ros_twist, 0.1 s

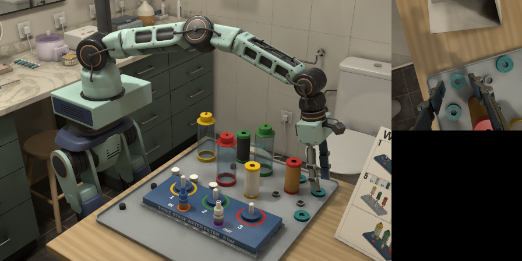R 764 129 59, 21 0 -98, -1 -100 0, 56. Base. Camera 1167 -946 794, -55 70 -47, 79 61 -2

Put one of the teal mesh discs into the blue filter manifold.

twist: {linear: {x: 0.000, y: 0.003, z: -0.063}, angular: {x: 0.00, y: 0.00, z: 0.00}}
gripper: {position: 0.056}
cmd_vel: {linear: {x: 0.000, y: 0.000}, angular: {z: 0.00}}
